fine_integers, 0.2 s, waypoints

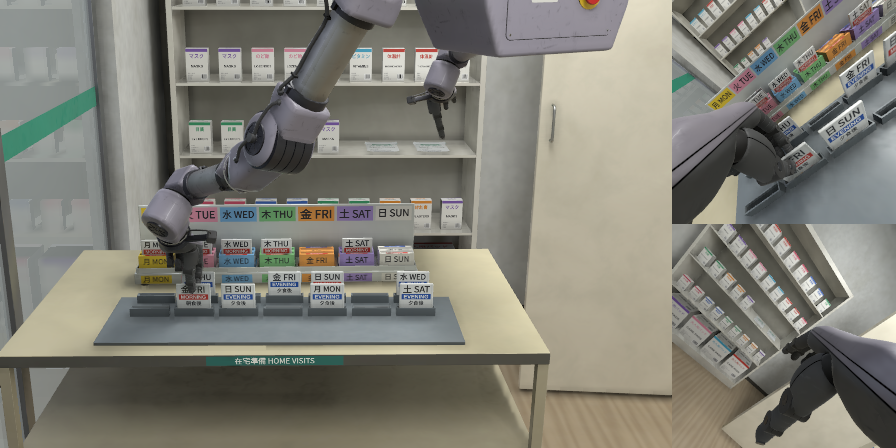R 768 -443 308, 25 -39 -89, 82 -40 41, 96, tips 15 -12 123, 26 105 124, 5 106 125, -16 106 122, -40 102 103. L 535 351 78, 8 -5 -100, -84 54 -10, 9, tips 15 -35 124, 21 -58 126, 5 -59 125, -11 -40 66, -27 -37 59. Base. Camera -977 901 700, 82 -48 -30, -51 -86 0
76809,-44284,30791,22918,13483,285,9600,1504,-1206,12306,2592,10543,12444,500,10634,12532,-1610,10619,12174,-3972,10202,10318,53486,35144,7809,-14795,27170,-1296,869,1518,-3504,12445,2141,-5820,12583,500,-5925,12518,-1132,-4022,6608,-2700,-3737,5909,0,0,0

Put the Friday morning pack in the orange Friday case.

76790,-44265,30770,22923,13489,284,9600,1499,-1201,12307,2592,10539,12445,500,10631,12533,-1610,10615,12175,-3972,10200,10320,53506,35107,7195,-14789,27173,-1288,0,1518,-3947,12446,2040,-5115,12487,500,-5427,12520,-1136,-4015,6562,-2733,-3751,5863,3,4,0
